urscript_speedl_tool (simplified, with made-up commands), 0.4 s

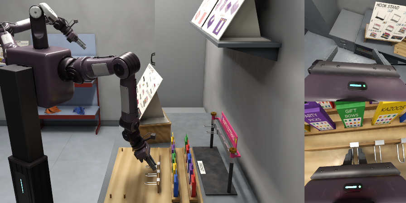R 5 789 1273, 52 85 -2, -3 0 -100, 18. L -465 317 2031, 68 72 16, 23 0 -97, 110. Base. Camera 827, 0 33 94, 100 0 0

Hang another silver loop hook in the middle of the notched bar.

right: speedl(in_tool([0.125, -0.012, -0.104, 0.00, 0.00, 0.00]), a=5)
right: rq_move(231)
left: speedl(in_tool([0.000, 0.000, 0.000, 0.00, 0.00, 0.00]), a=5)
left: rq_move(0)
set_base([0.000, 0.000, 0.000])
